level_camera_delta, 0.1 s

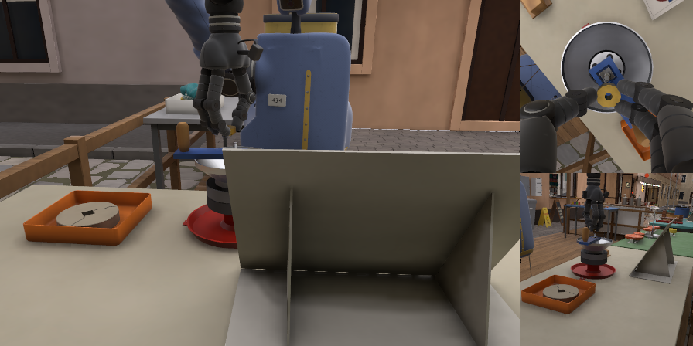R -65 159 773, 1 100 -1, -65 0 -76, 24, tips 0 -23 176, 15 24 178, -15 23 177. Base. Camera 1185, 0 32 95, 100 0 0

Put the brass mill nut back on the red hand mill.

R510504492500499500485t500508497i500492497m500495498 B500500500
